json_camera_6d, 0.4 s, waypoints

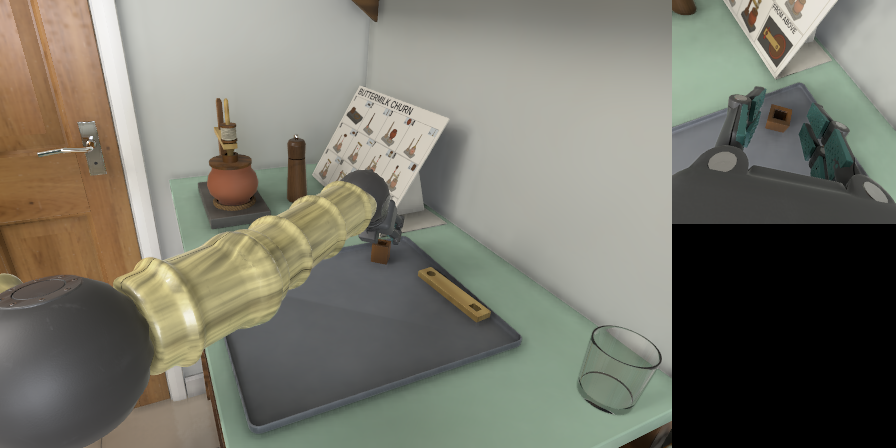R 94 11 910, 22 24 95, 95 17 -27, 57. Base. Camera 521, 3 -89 -46
{"arm": {"position": [0.094, 0.011, 0.910], "rotation": [0.220, -0.958, 0.187, 0.950, 0.166, -0.266], "gripper": 0.057}, "base": [0.000, 0.000, 0.000]}

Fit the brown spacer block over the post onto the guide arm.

{"arm": {"position": [0.102, 0.048, 0.964], "rotation": [0.227, -0.956, 0.186, 0.949, 0.175, -0.262], "gripper": 0.057}, "base": [0.000, 0.000, 0.000]}
